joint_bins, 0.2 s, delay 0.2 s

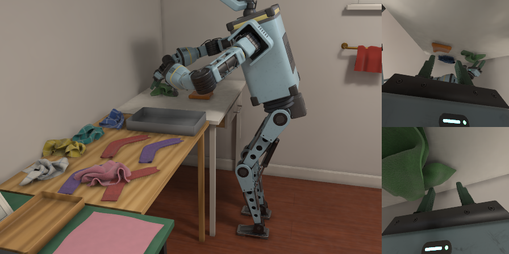R joints 89 15 -84 49 48 -55 54, 727 -172 839, 54 -7 -84, 14 99 0, 52. L joints 67 59 -62 110 113 -53 -61, 426 150 934, -2 -81 -58, 100 -2 0, 49. Torso joints 460. Base. Camera -235 2115 1489, 28 -89 -36, -96 -29 -2

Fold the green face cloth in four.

128 122 128 123 120 118 148 115 128 128 128 128 128 128 128 115 128 128 128 128
